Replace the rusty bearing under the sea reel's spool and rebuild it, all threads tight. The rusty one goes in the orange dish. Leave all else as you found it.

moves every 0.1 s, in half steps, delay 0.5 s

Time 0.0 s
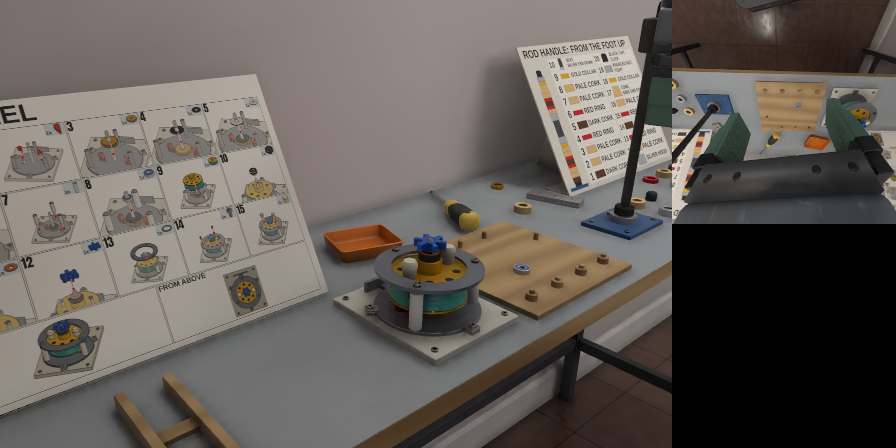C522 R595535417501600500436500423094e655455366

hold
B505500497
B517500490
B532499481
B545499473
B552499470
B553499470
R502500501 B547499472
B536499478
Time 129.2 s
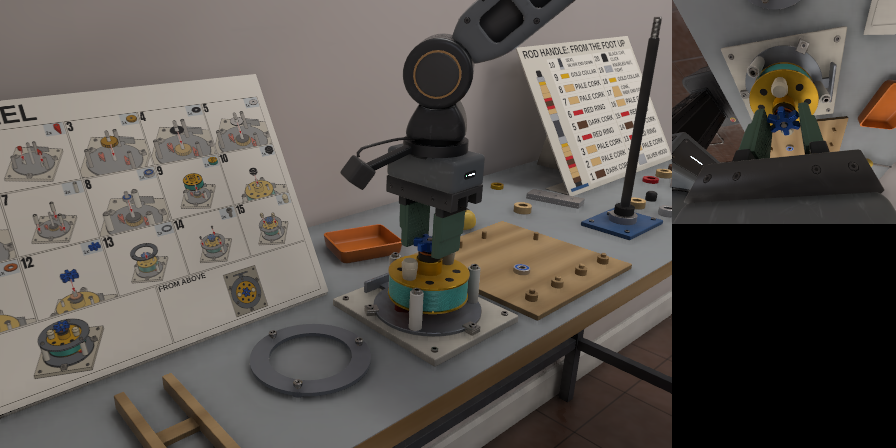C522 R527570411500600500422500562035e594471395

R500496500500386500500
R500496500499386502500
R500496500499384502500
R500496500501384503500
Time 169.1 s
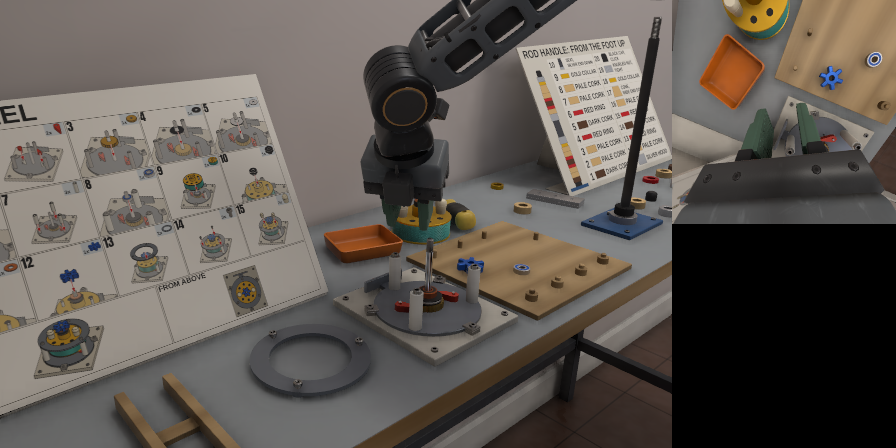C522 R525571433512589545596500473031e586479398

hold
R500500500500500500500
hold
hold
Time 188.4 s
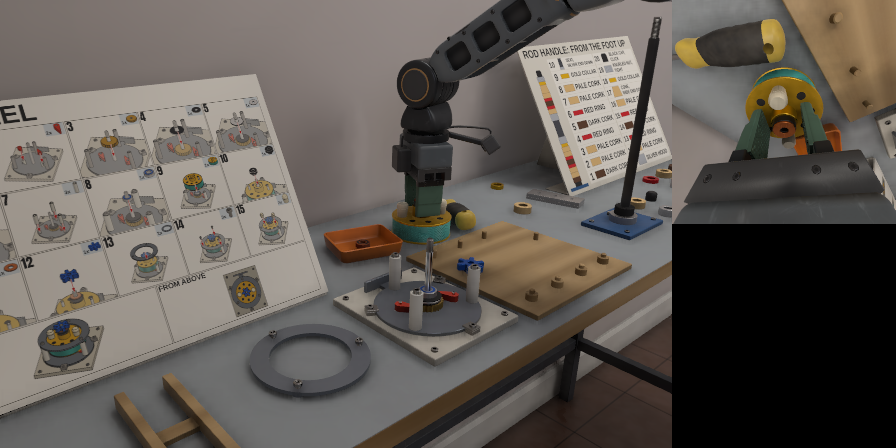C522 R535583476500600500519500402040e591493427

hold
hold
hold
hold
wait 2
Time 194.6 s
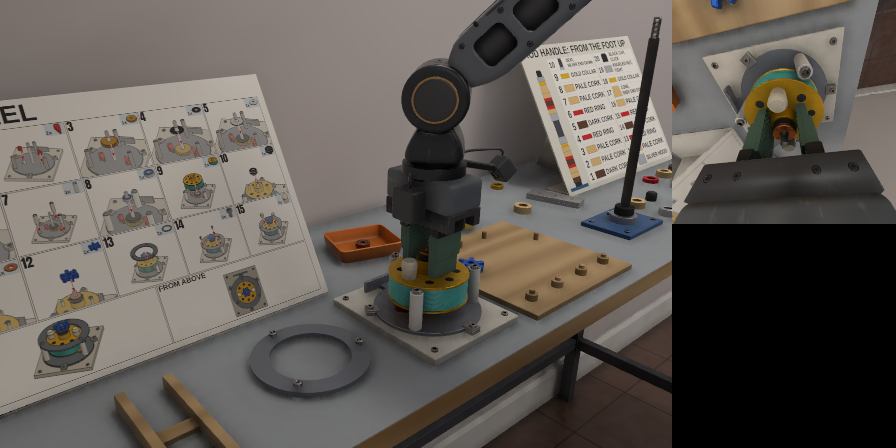C522 R527576411500600500562500421029e591474395

hold
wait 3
R505470504500492500504
R511444515500484500500
R534450549499470502500
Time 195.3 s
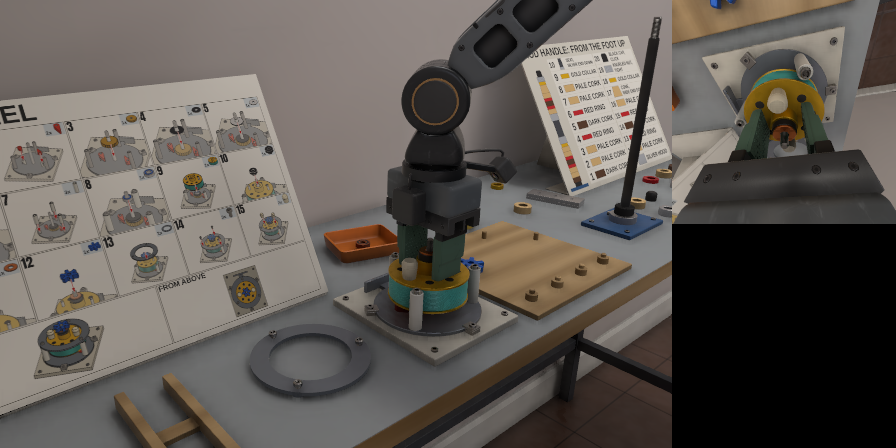C522 R527577411500600500562500421041e591474395

R558474585500458500500
R570498603500454500500
R570518598500452500500
R550550573503454499500
R530576543503460499500
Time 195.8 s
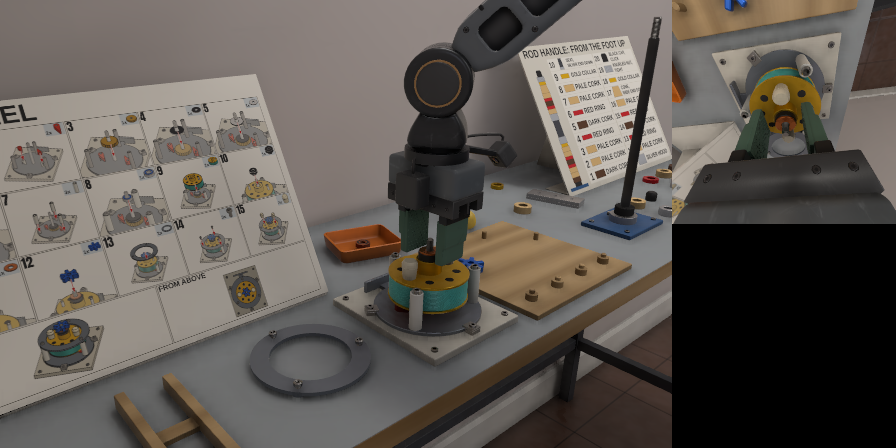C522 R528571412500600500566500425041e594471395

R512576518500476500500
R504554506500492500500
R500528500
hold
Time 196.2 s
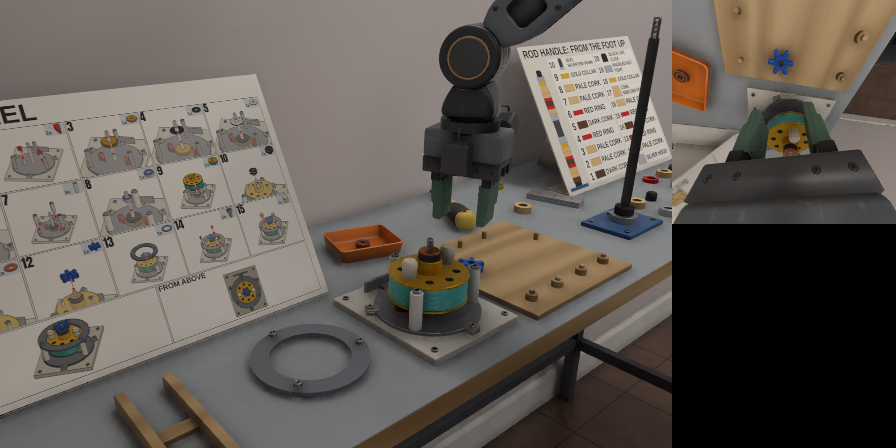C522 R542569432500600499587500451045e602467403

hold
hold
hold
hold
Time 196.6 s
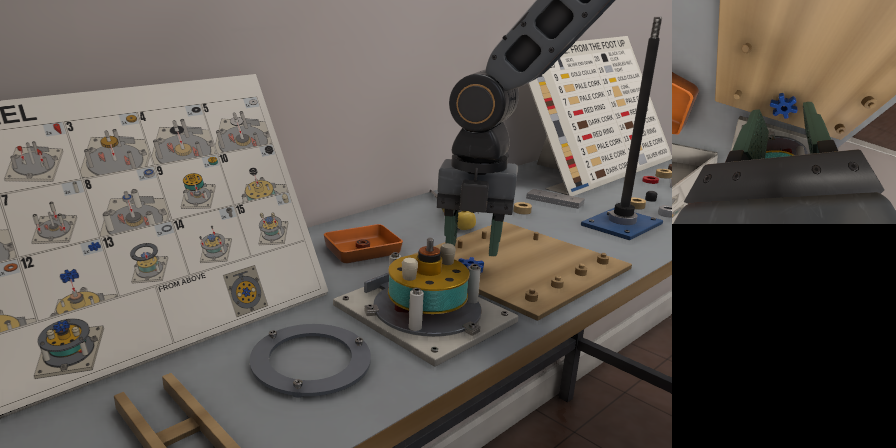C522 R546584438500600499595500469045e597473409

hold
R500510500
R500522500
R500524500
R500518500
R500512500
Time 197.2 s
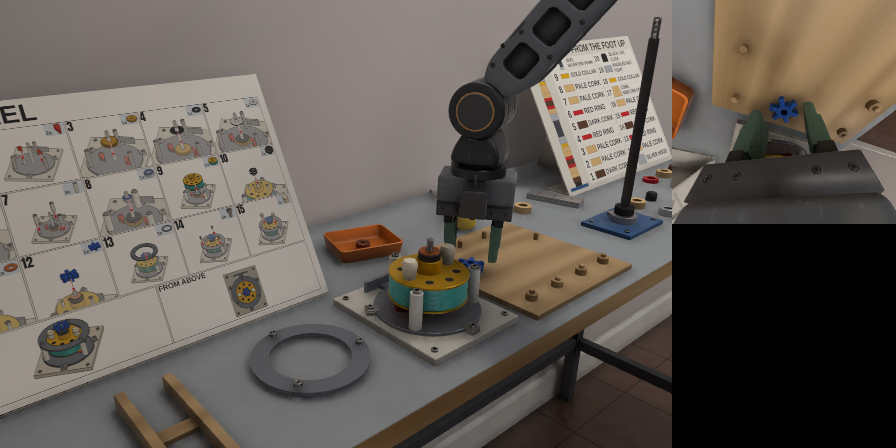C522 R546585438500600500595500469045e597473409

R500506500
hold
R500500500500502500460
R500500500500502500460
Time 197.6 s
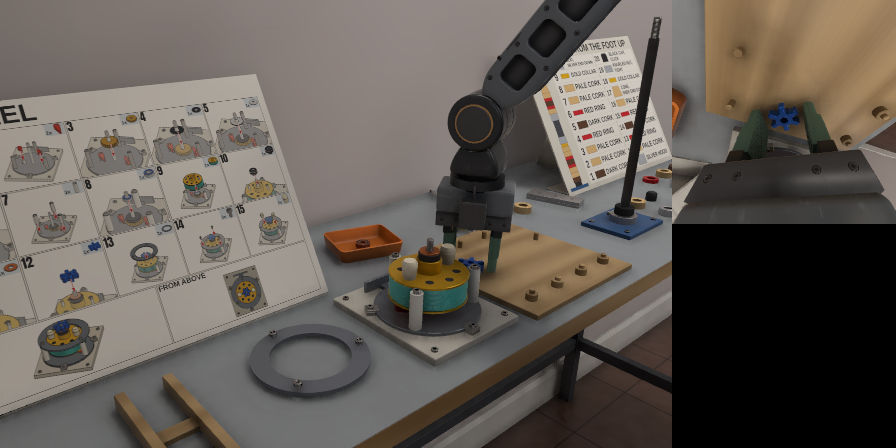C522 R546589438500600500595500469045e595476410

R500500500500500500460
hold
R500498500500500500461
hold
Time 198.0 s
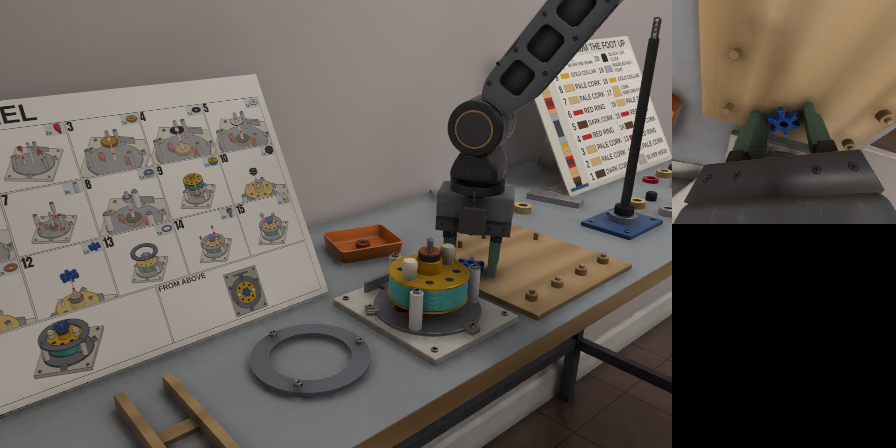C522 R546590438500600500595500469045e594476410

R500500500
hold
hold
hold
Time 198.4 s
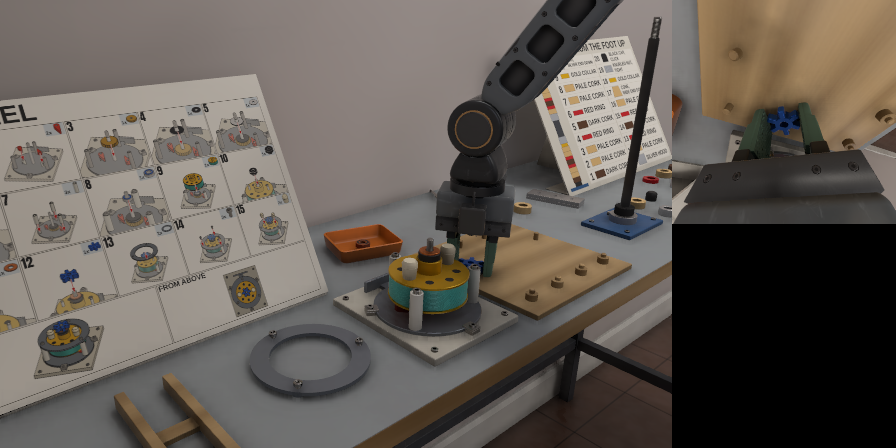C522 R546590438500600500595500468035e594476410

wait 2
R499468497500480500500
R493436491500454500500
R479418467500428500500
R462416445500408500500
R448422427500398500500
R442430415500398500500
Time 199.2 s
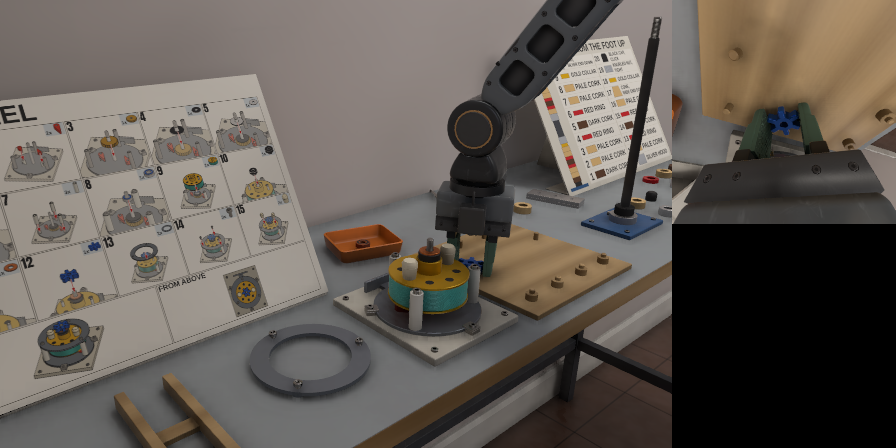C522 R546588437500600500597500474035e595475409

R440438415500402500500
R447452424500408500500
R467492454498432499500
R486528481498460499500
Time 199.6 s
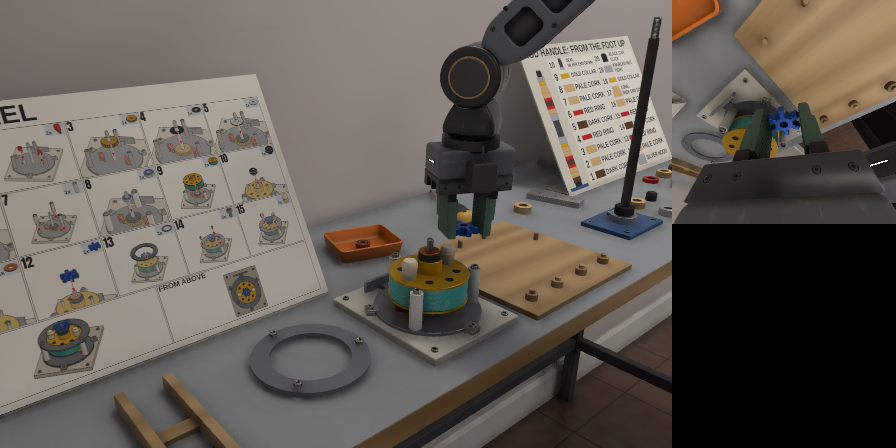C522 R540572429500600500596500528035e600469403

R497528497499482502500
R500510500
R502500501500500500500
hold
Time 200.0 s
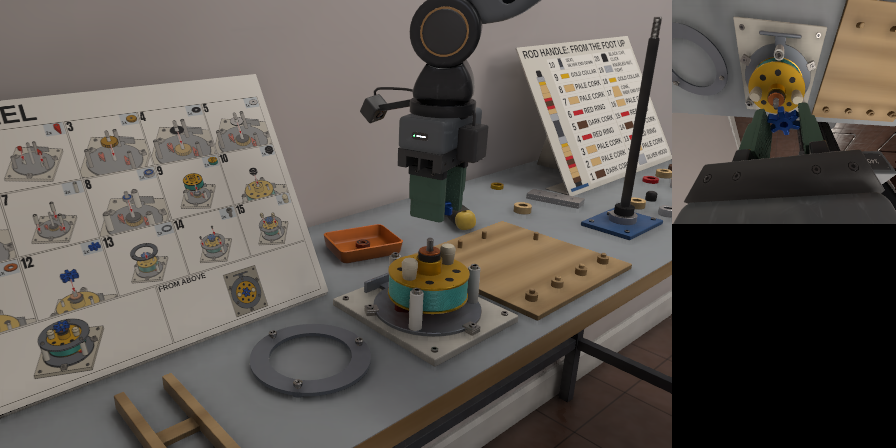C522 R528560412500600501554499584035e599467394

hold
R500500500
hold
hold
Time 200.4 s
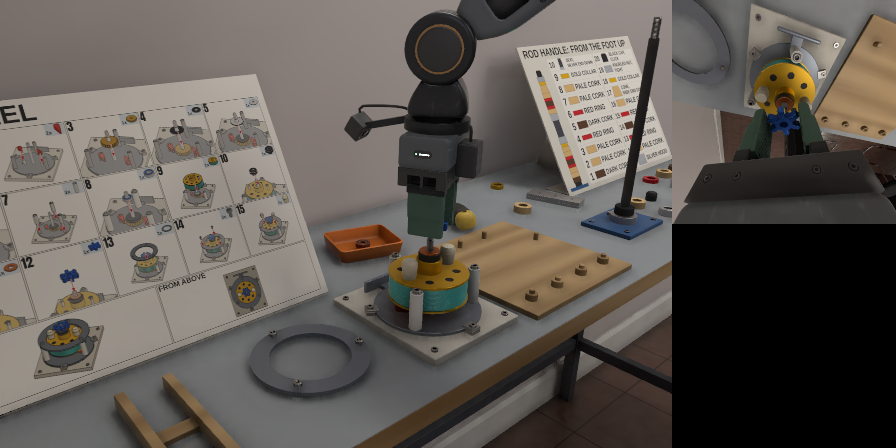C522 R527564411500600500543500590035e597469394

R500512500
R502522501
R502524501
R500518500
R500510500
R500504500
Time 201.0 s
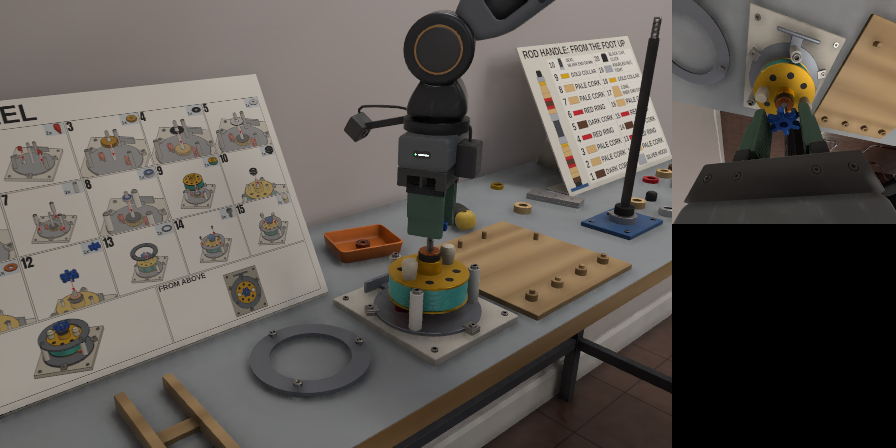C522 R527565411500600500543500590035e596469394

hold
hold
R500502500500546500500
R500502500500592500500
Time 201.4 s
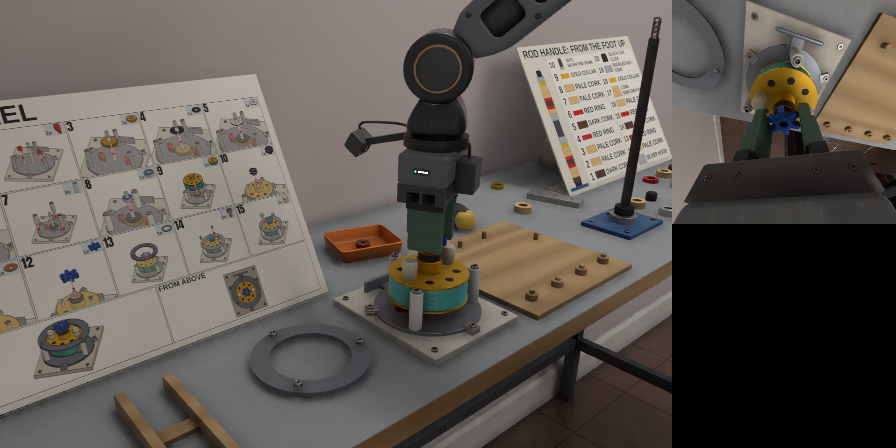C522 R527569411500600500543500590035e595471394

R500502500500610500500
R500502500500612500500
R500502500500612500500
R500502500500612500500
R500502500500612500500
R499502502499612502500
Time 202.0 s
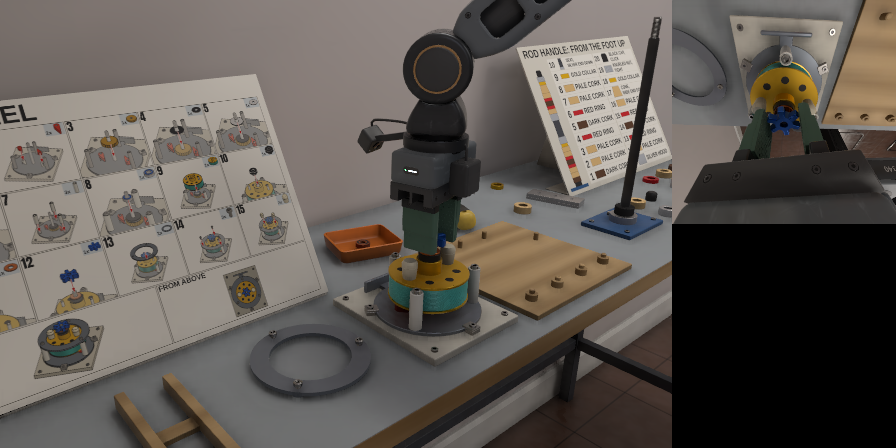C522 R527569411500600500577500563035e595471394

R499502502499612502500
R499502502500612500500
R499502502500612500500
R499502502499612502500
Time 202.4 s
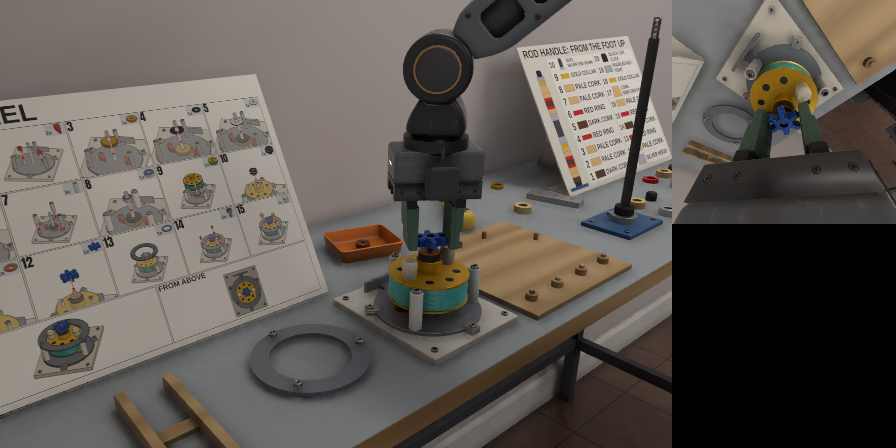C522 R527569411500600500599500485035e595471394

R499502502499610502500
R501502503500610500500
R501502503500612500500
R501502503499612502500
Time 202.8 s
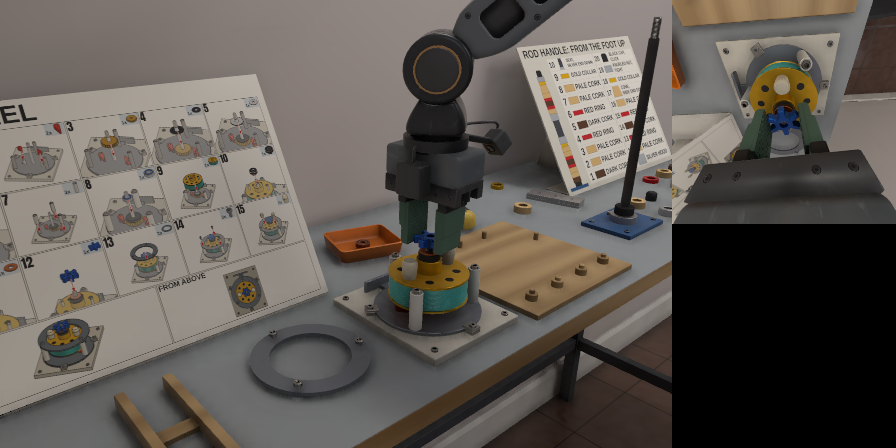C522 R527569411500600500563500422035e594471394

R501502503499612502500
R501502503499612502500
R502502501499612502500
R502502501499612502500
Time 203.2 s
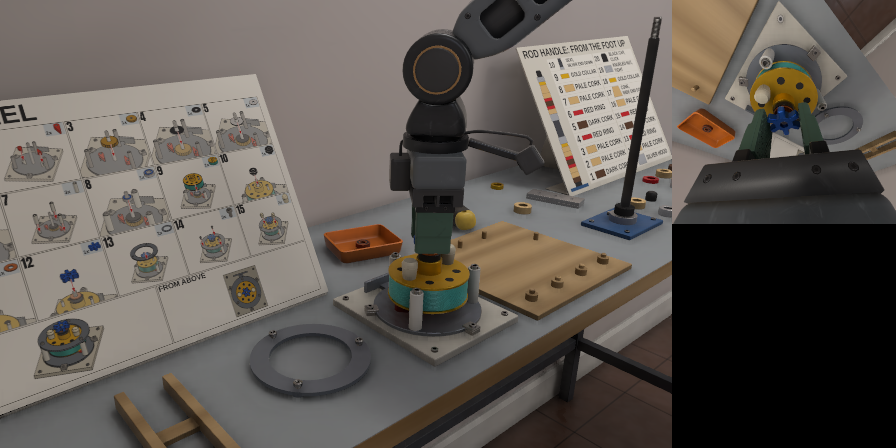C522 R527569411500600500475500403035e594471394

R502502501499612502500
R502502501499612502500
R502502501499612502500
R502502501499610502500
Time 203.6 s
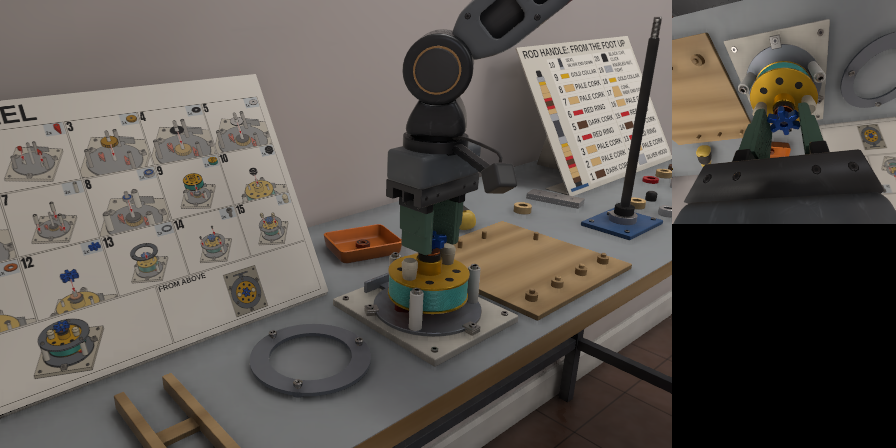C522 R527569411500600500411500454035e595471394

R502502501499610502500
R502502501499612502500
R502502501500612500500
R502502501500604500500
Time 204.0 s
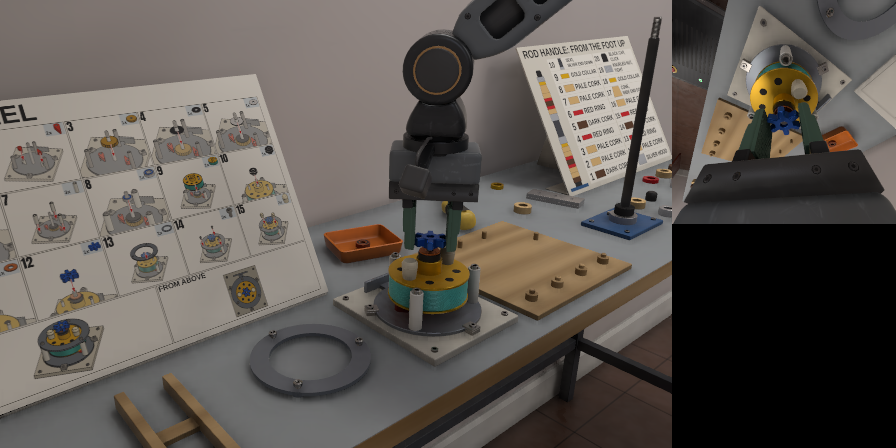C522 R527569411500600500403500526035e595471395

R502502501500566500500
hold
hold
R502500501500500500500
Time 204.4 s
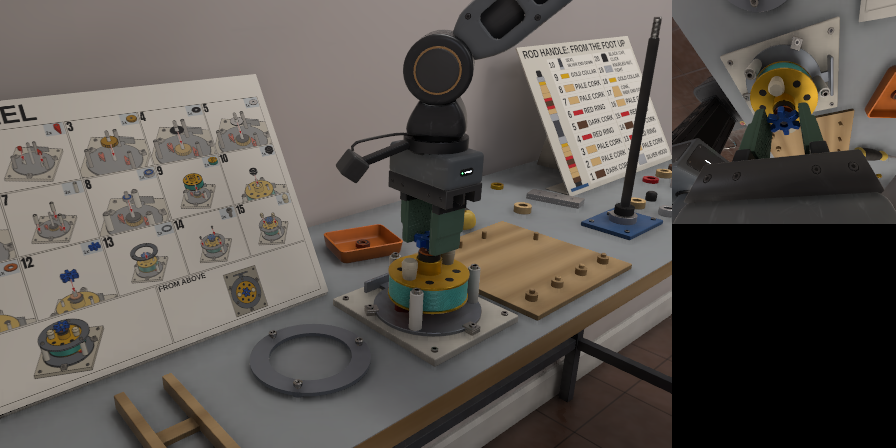C522 R527569411500600500464500593035e595471395

R502500501500500500510
hold
hold
hold
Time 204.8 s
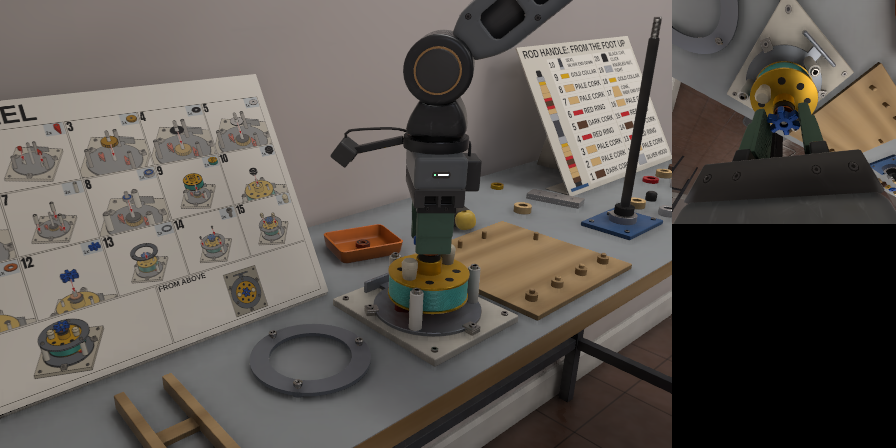C522 R527569411500600500503500600035e595471394

hold
R500500500
R498500499500492500500
R498500499500452500500
R500500500500408500500
R500500500500388500500
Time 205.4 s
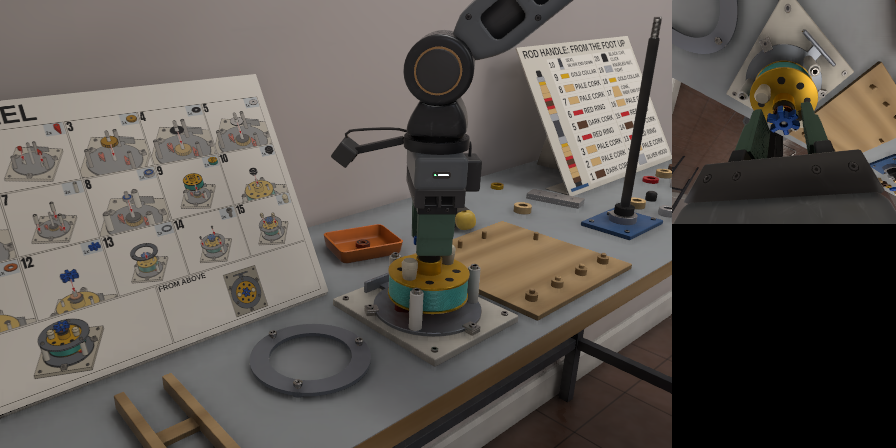C522 R528569411500600500503500600045e595471395

R499500502500384500500
R499500502500384500500
R500500500500386500500
R500500500500386500500
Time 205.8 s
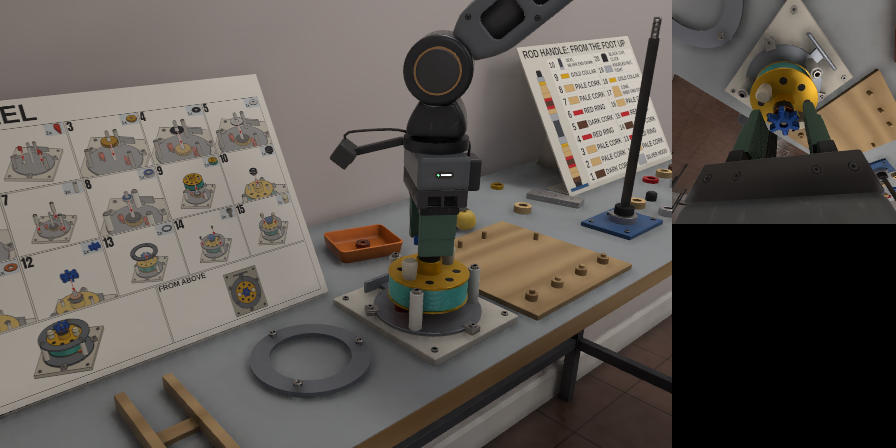C522 R527569411500600500478500598045e595471394

R500500500500384500500
R500500500500384500500
R500500500500384500500
R500500500500384500500
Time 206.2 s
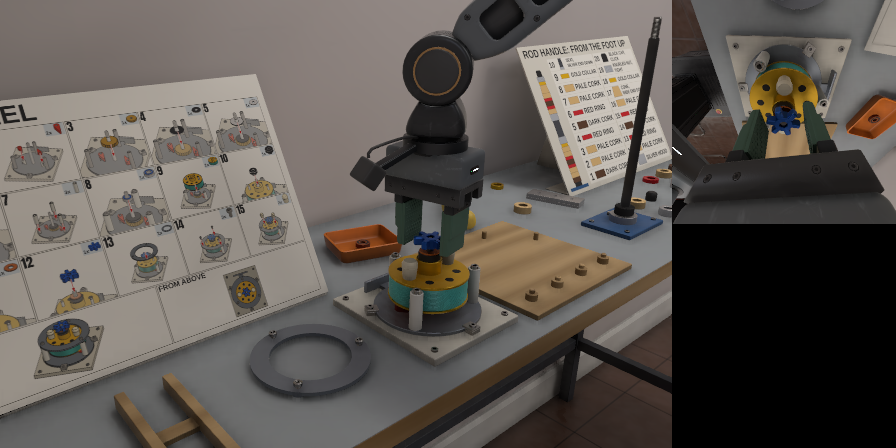C522 R527569411500600500411500546045e594471395

R500500500500386500500
R502500501500386500500
R502500501500384500500
R500498500502384501500
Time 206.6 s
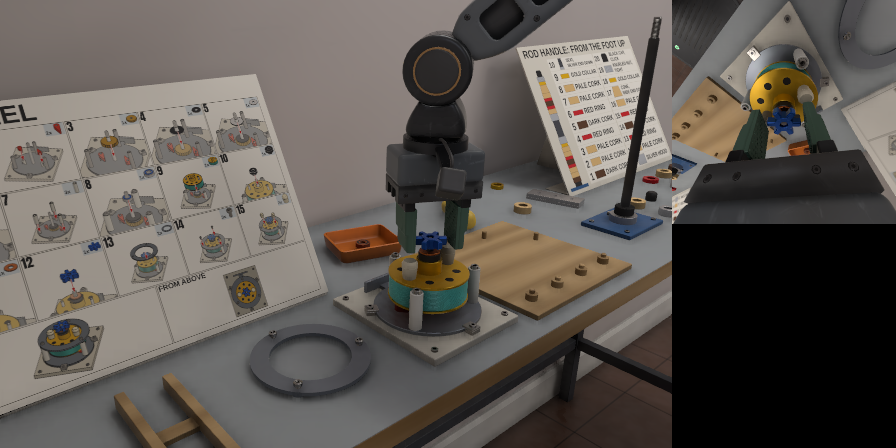C522 R527569411500600500404500472045e594471395

R500500500502384501500
R500500500500384500500
R500500500500386500500
R500500500500386500500
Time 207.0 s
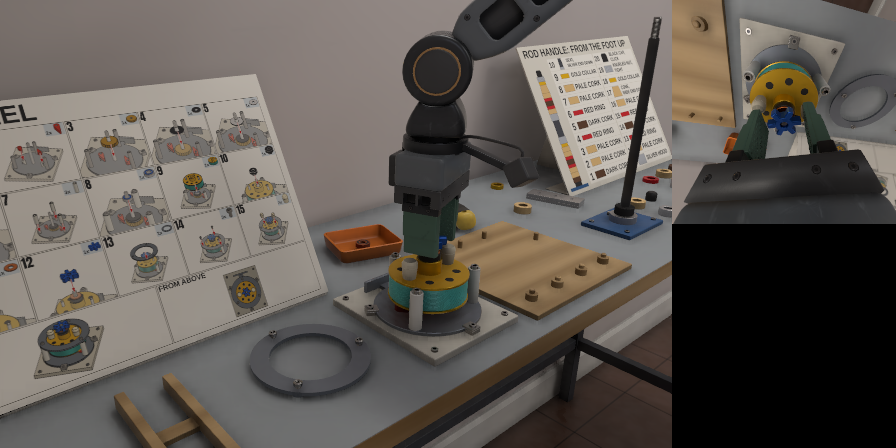C522 R527569411500600500470500405045e594471395

R500500500500384500500
R500500500500384500500
R500500500502384501500
R500500500502386501500
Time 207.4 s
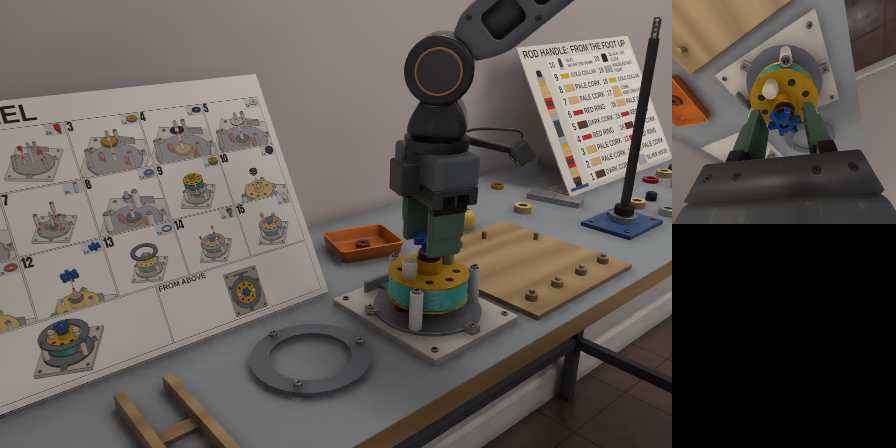C522 R527569411500600500545500410045e595471395

R500500500500394500460
R500500500500432500460
R500500500500476500460
hold
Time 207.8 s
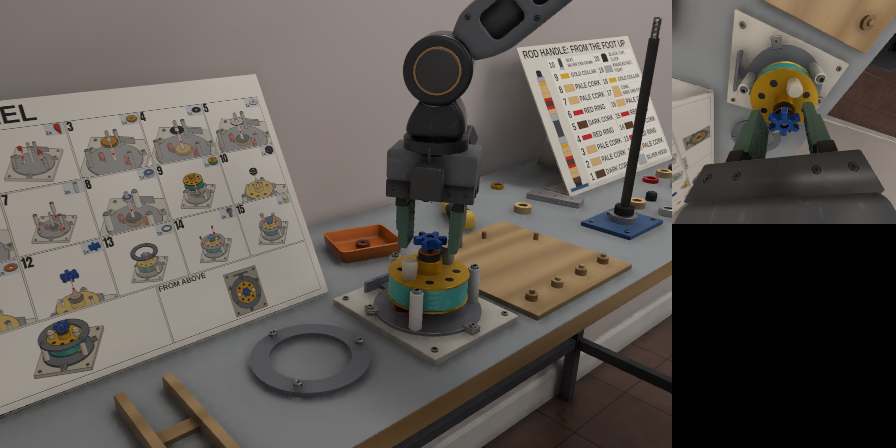C522 R527569411500600500599500487045e595471395

hold
R500500500500500500463
hold
hold
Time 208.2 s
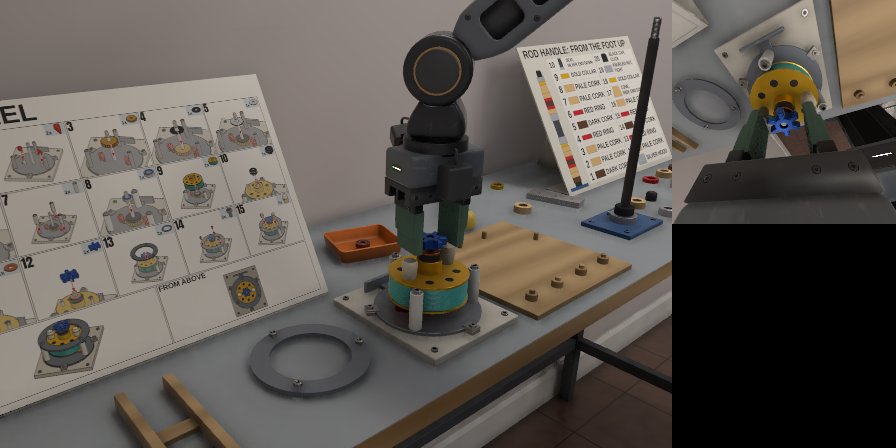C522 R527569411500600500589500546045e594471395

R502500501500508500500
R502500501500548500500
R502500501500592500500
R500500500500612500500
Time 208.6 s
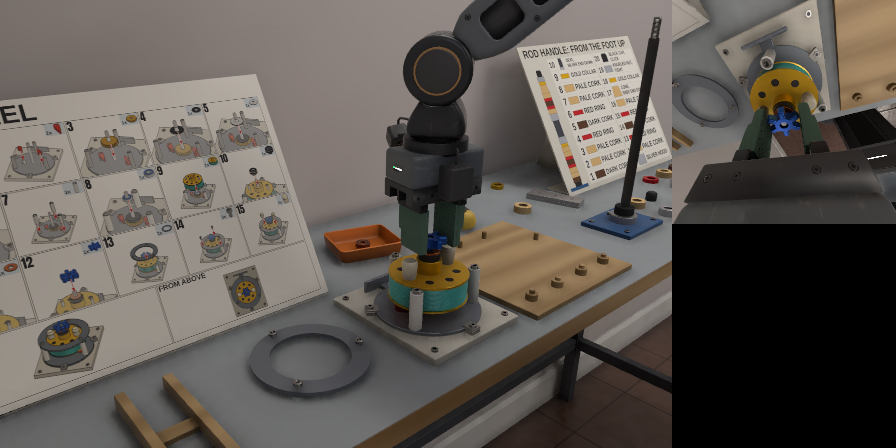C522 R527569411500600500588500548035e594471395

R500500500500616500500
R500500500500616500500
R500500500498616499500
R500500500498614499500
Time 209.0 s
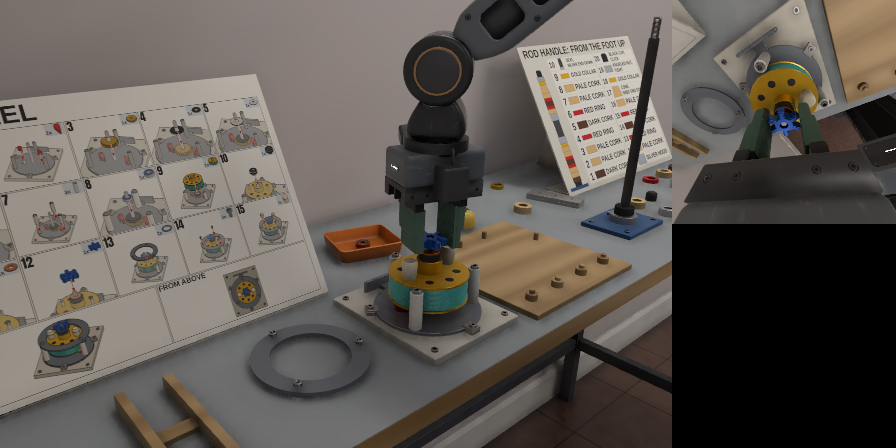C522 R527569411500600500597500524035e595471395

R500500500500614500500
R500500500500616500500
R500500500497616501500
R500500500499616502500
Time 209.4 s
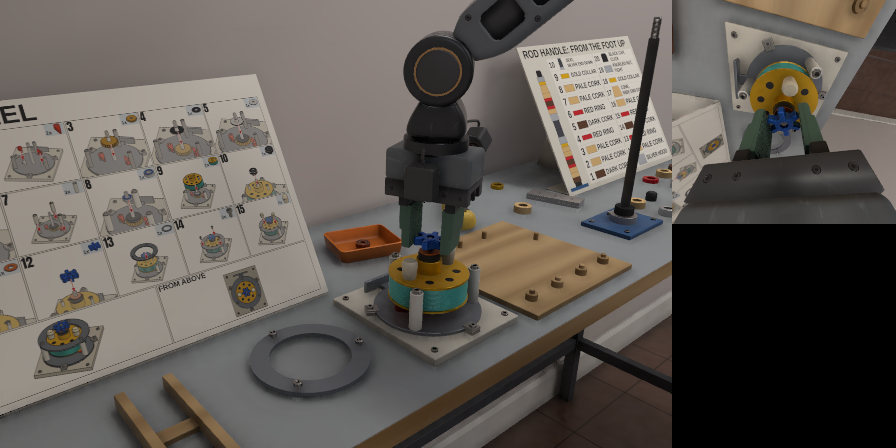C522 R527569411500600500574500433035e594471395

R500500500499616502500
R500500500497616501500
R500500500497616501500
R499500502499616502500
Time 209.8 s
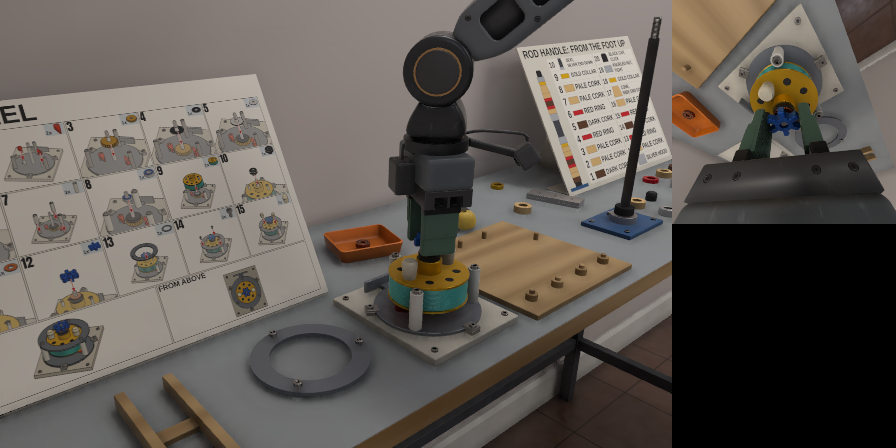C522 R527570411500600500508500400035e594471394

R499500502499614502500
R500500500499614502500
R500500500499616502500
R500500500499616502500
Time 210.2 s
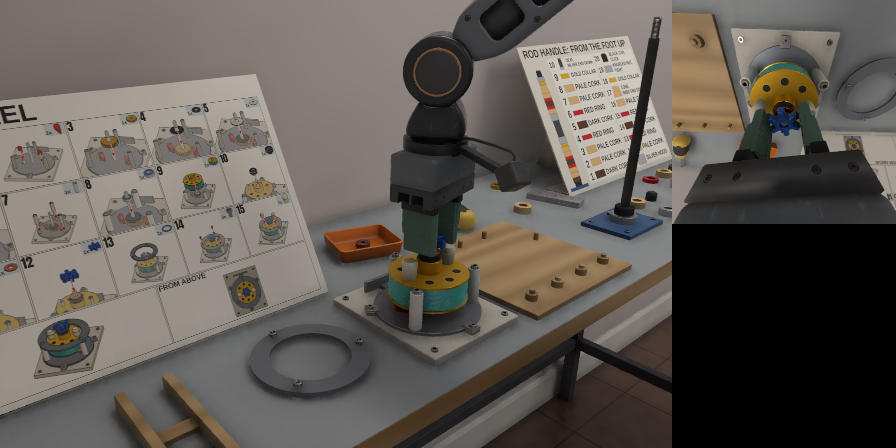C522 R527570411500600500421501439035e594471394

R502500501499616502500
R502500501499616502500
R502500501499614502500
R502500501499614502500
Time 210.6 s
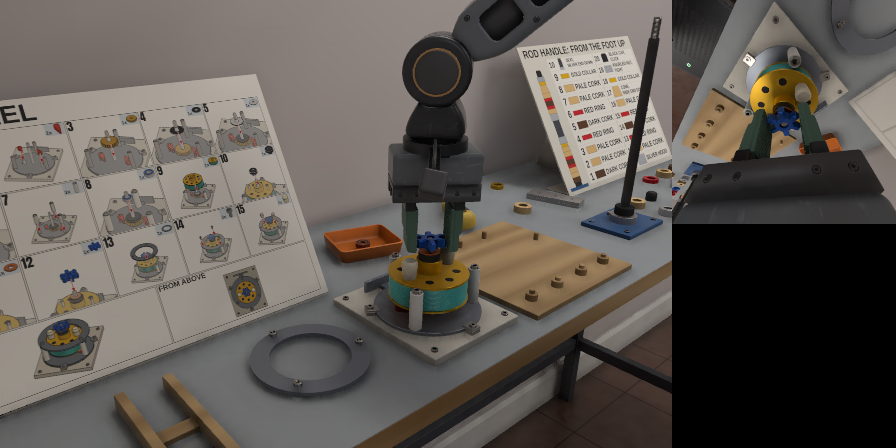C522 R527570411501600500400501510035e594471394

R502500501500608500500
R502500501500568500500
R502500501500524500500
hold
